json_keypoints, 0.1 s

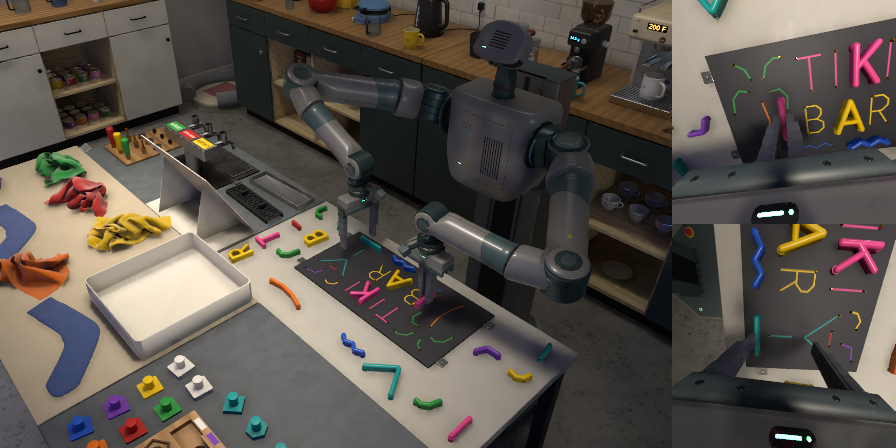R 444 -191 68, 2 1 -100, 100 -8 1, 104. L 495 135 71, -1 1 -100, -2 -100 -1, 10. Base. Camera 1480 904 1171, -54 -62 -57, -75 66 -1
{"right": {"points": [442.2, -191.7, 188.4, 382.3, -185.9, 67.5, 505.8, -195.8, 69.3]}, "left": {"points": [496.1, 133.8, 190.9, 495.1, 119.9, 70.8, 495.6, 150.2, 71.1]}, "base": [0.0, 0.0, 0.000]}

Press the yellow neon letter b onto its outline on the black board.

{"right": {"points": [469.4, -262.8, 187.0, 407.9, -256.1, 66.5, 532.9, -269.2, 67.5]}, "left": {"points": [532.9, 70.5, 189.1, 532.7, 61.0, 69.1, 532.9, 81.0, 69.1]}, "base": [0.1, 0.1, 0.000]}
